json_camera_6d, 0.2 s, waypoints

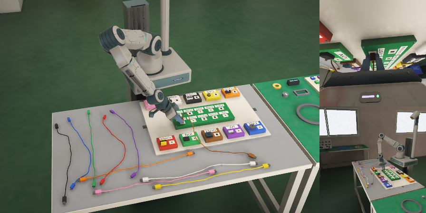R 110 70 1835, 60 52 60, -23 -61 76, 16. Base. Camera 1241, 0 -79 -62
{"arm": {"position": [0.110, 0.070, 1.835], "rotation": [-0.762, 0.600, 0.244, -0.234, -0.606, 0.760], "gripper": 0.016}, "base": [0.000, 0.000, 0.000]}

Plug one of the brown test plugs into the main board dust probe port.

{"arm": {"position": [0.112, 0.077, 1.840], "rotation": [-0.766, 0.596, 0.241, -0.233, -0.607, 0.760], "gripper": 0.000}, "base": [0.000, 0.000, 0.001]}
